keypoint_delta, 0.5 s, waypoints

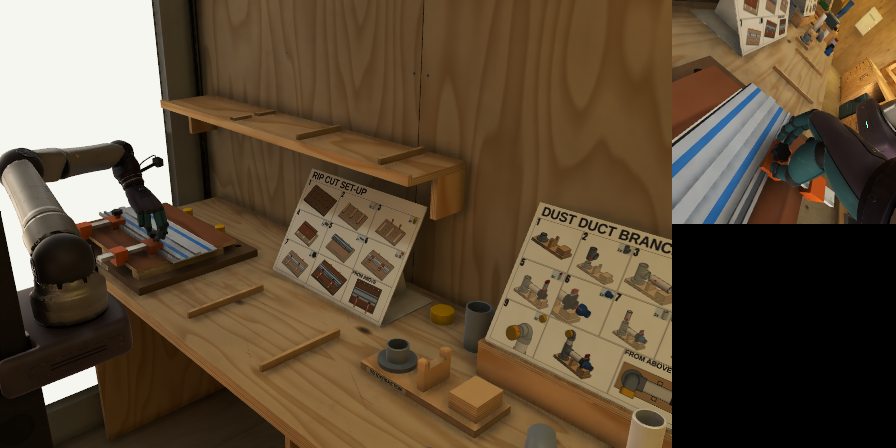R -505 709 1713, 0 100 0, 72 0 -69, 35, tips 15 22 125, 24 72 125, 6 72 125, -10 40 64, -22 39 58. Base. Camera 811, 0 37 93, 100 1 0

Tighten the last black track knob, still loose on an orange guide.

R496499499478501443521501560t500495500i500504500m500505500r500500502l501500502 B500500500
